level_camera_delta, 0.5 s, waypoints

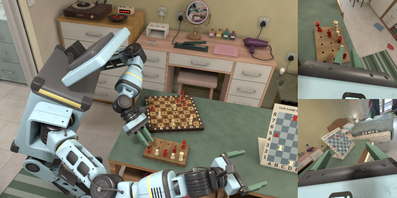R 356 680 527, 93 8 35, 34 15 -93, 110. L 17 830 780, 59 61 -52, -66 -1 -75, 23. Base. Camera 1848, 1 60 80, 100 -2 0

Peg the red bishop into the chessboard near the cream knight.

R500500500 L502539503
